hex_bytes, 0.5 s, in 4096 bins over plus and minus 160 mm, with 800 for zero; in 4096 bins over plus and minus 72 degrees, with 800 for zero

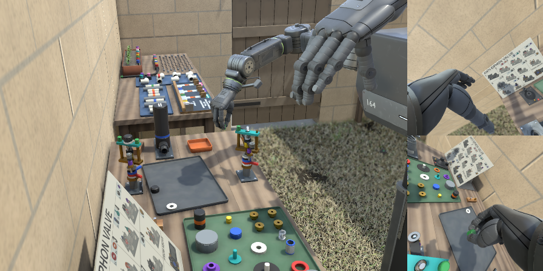R 54 461 1125, -1 100 1, -70 0 -71, 6, tips 13 31 105, 20 49 105, 5 49 106, -9 36 47, -18 35 43. L 154 132 430, 0 100 0, 96 0 29, 81, tips 13 10 103, 18 -89 104, 3 -90 105, -11 -90 102, -24 -88 86. Base. Camera 1522, -1 40 91, 100 3 0

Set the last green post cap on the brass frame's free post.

A1E58E8028007FD64EFFF800800800800800800800800800800800800800800800800800800800800800000800800800800800800800800800800800800800800800800800800
